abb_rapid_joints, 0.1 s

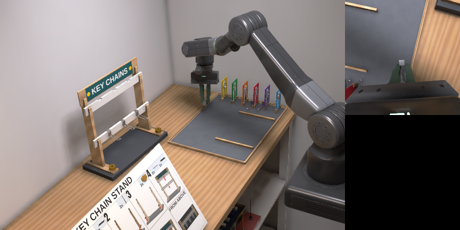R joints 22 66 44 10 80 -132, 657 -273 72, -8 22 -97, 96 29 -2, 13. Torso joints 489. Base. Camera -242 1352 1107, 47 -72 -51, -86 -51 -8
MoveAbsJ [22.3,65.8,44.0,10.2,79.7,-131.8], vmax, fine, tool0;
g_MoveTo 13.0;
Set_torso [489.3];
Set_base [0.0,0.0,0.0];

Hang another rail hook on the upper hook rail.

MoveAbsJ [17.3,61.1,48.6,10.4,76.1,-113.9], vmax, fine, tool0;
g_MoveTo 0.1;
